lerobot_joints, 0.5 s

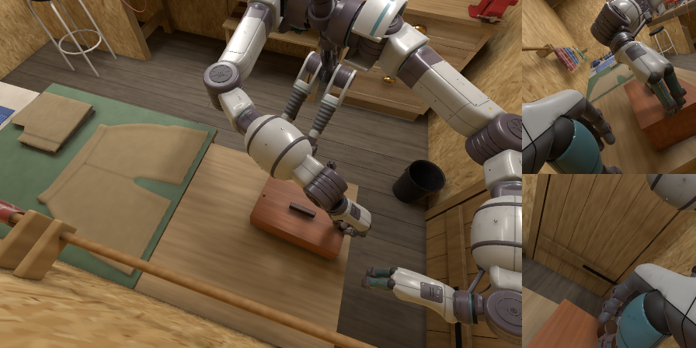R joints 113 -11 -88 68 100 -58 -29, 615 446 920, 0 -1 -100, -23 97 0, 14, tips 21 39 153, 34 72 154, 8 73 154. L joints 109 71 -78 62 138 -83 -84, 728 590 978, 7 -25 -97, -31 92 -26, 35, tips 21 -30 154, 30 -85 155, 6 -86 155. Torso joints 396. Camera 974 356 1690, -40 -27 -88, -59 81 2
{"right_j1.pos": 113.4, "right_j2.pos": -10.7, "right_j3.pos": -87.9, "right_j4.pos": 68.2, "right_j5.pos": 99.5, "right_j6.pos": -57.6, "right_j7.pos": -29.2, "right_grip.pos": 12, "right_thumb_x.pos": 20.8, "right_thumb_y.pos": 38.6, "right_thumb_z.pos": 153.0, "right_index_x.pos": 33.7, "right_index_y.pos": 72.5, "right_index_z.pos": 154.0, "right_middle_x.pos": 7.7, "right_middle_y.pos": 73.4, "right_middle_z.pos": 153.8, "left_j1.pos": 108.9, "left_j2.pos": 70.9, "left_j3.pos": -77.5, "left_j4.pos": 62.2, "left_j5.pos": 137.7, "left_j6.pos": -83.2, "left_j7.pos": -83.9, "left_grip.pos": 29, "left_thumb_x.pos": 21.1, "left_thumb_y.pos": -30.2, "left_thumb_z.pos": 153.7, "left_index_x.pos": 30.1, "left_index_y.pos": -85.2, "left_index_z.pos": 154.9, "left_middle_x.pos": 5.7, "left_middle_y.pos": -85.9, "left_middle_z.pos": 155.0, "t1.pos": 396.1}

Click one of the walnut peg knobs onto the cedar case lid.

{"right_j1.pos": 113.6, "right_j2.pos": -10.7, "right_j3.pos": -87.7, "right_j4.pos": 68.3, "right_j5.pos": 99.6, "right_j6.pos": -57.8, "right_j7.pos": -29.1, "right_grip.pos": 0, "right_thumb_x.pos": 26.3, "right_thumb_y.pos": 72.6, "right_thumb_z.pos": 139.9, "right_index_x.pos": 30.5, "right_index_y.pos": 56.1, "right_index_z.pos": 147.4, "right_middle_x.pos": 7.5, "right_middle_y.pos": 58.7, "right_middle_z.pos": 146.9, "left_j1.pos": 108.8, "left_j2.pos": 71.0, "left_j3.pos": -77.5, "left_j4.pos": 62.3, "left_j5.pos": 137.7, "left_j6.pos": -83.1, "left_j7.pos": -83.9, "left_grip.pos": 29, "left_thumb_x.pos": 21.0, "left_thumb_y.pos": -30.3, "left_thumb_z.pos": 153.7, "left_index_x.pos": 29.9, "left_index_y.pos": -85.6, "left_index_z.pos": 155.0, "left_middle_x.pos": 5.8, "left_middle_y.pos": -86.1, "left_middle_z.pos": 154.6, "t1.pos": 396.3}
